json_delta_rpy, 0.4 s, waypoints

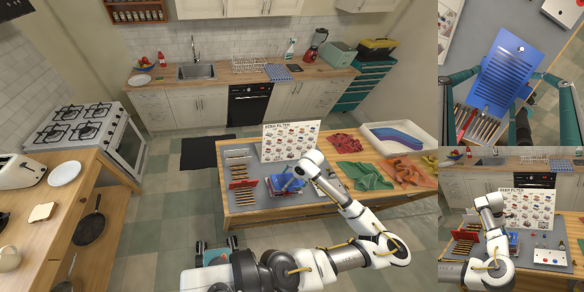R 407 -493 113, 0 0 -100, -100 0 0, 112, tips 0 -80 198, 43 31 200, -45 30 201. Base. Camera 91 -20 992, 60 -6 -79, -11 -99 -1

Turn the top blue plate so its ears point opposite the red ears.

{"arm": {"position": {"x": 1.9, "y": 0.4, "z": 49.9}, "rotation": {"roll": 0.0, "pitch": 0.0, "yaw": -8.7}, "grip": 0.56, "thumb": {"thumb_x": 0.0, "thumb_y": 37.5, "thumb_z": 2.0}, "index": {"index_x": -2.3, "index_y": -28.6, "index_z": -2.2}, "middle": {"middle_x": -0.5, "middle_y": -24.7, "middle_z": -2.0}}}
